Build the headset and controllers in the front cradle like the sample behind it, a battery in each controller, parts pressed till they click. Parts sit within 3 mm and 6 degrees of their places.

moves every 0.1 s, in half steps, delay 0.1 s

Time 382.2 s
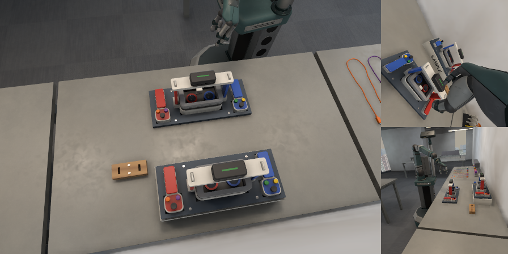C567 R525642389460591491518498402030t515515624i515578626m506543574e564568502

hold
hold
hold
hold
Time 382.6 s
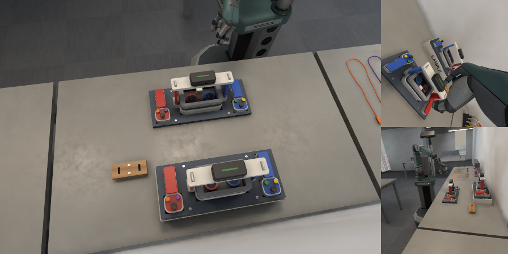C567 R525642389460591491518499402030t515515624i515578626m506543574e564568502

hold
hold
hold
hold
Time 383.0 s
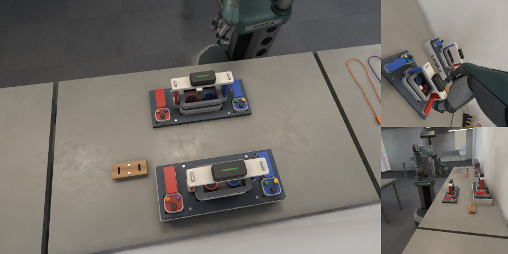C567 R525642389460591491518499402030t515515624i515578626m506543574e564568502

done
